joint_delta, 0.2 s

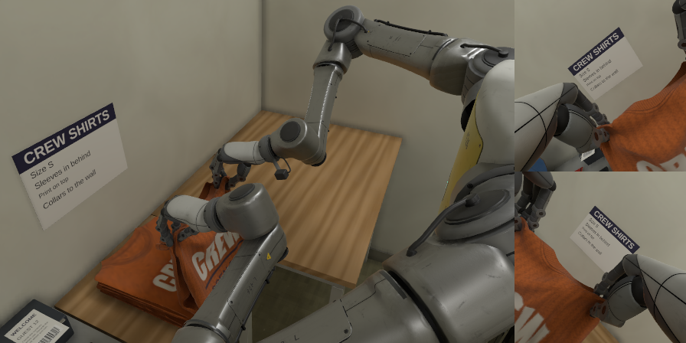R joints 85 50 -116 124 -1 -70 117, 618 -75 282, 40 2 -92, 88 27 39, 7, tips 16 38 135, 26 61 137, 5 60 137, -12 55 131. L joints 47 47 -74 127 -4 -88 92, 611 127 282, 40 2 -92, -91 -4 -40, 0, tips 17 -43 134, 26 -59 137, 3 -56 136, -11 -51 131. Torso joints 855. Base. Camera 190 588 854, 37 -74 -56, -90 -45 0

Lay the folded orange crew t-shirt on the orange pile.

R486491505464489521500493t507546475i494473487m501483491r500495498 L497492501464492525503500t506460477i492529486m502514492r500499501 B500500500
